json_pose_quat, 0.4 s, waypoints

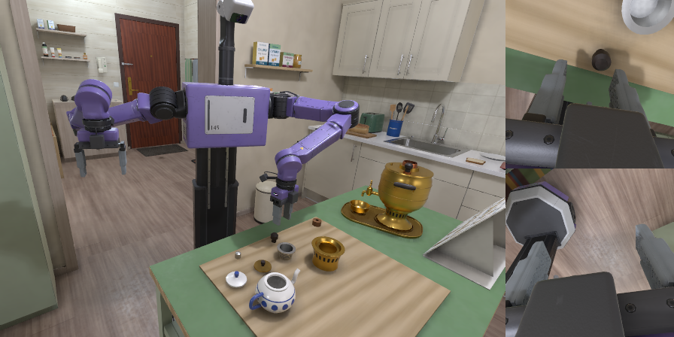R 320 -431 283, 0 0 -100, 0 -100 0, 94. L 418 122 103, -1 1 -100, 43 -91 -1, 48. Base. Camera 1149 -284 578, -88 34 -34, 34 94 6
{"right": {"position": [0.320, -0.431, 0.283], "rotation": [0.000, 1.000, 0.000, 0.000], "gripper": 0.094}, "left": {"position": [0.418, 0.122, 0.103], "rotation": [0.004, -0.976, -0.218, 0.002], "gripper": 0.048}, "base": [0.000, 0.000, 0.000]}

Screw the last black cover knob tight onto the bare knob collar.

{"right": {"position": [0.320, -0.430, 0.283]}, "left": {"position": [0.417, 0.101, 0.073], "rotation": [-0.002, -0.973, -0.232, 0.001]}, "base": [0.000, 0.000, 0.001]}
